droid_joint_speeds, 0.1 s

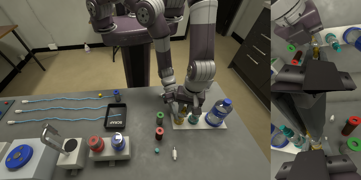R joints -42 61 41 64 43 -47 -12, 536 86 55, 84 8 -54, 11 -99 1, 33. L joints -12 52 24 65 1 39 161, 539 88 113, 0 -2 -100, 49 87 -1, 21. Torso joints 798. Base. Camera 793 -141 596, -66 7 -75, 19 98 -7

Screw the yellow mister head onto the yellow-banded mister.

[0.00, 0.00, 0.00, 0.00, 0.00, 0.00, 0.00, 0.75, 0.00, -0.02, 0.03, 0.03, 0.00, -0.04, 0.00, 1.00, 0.000, 0.000, 0.000, 0.00]
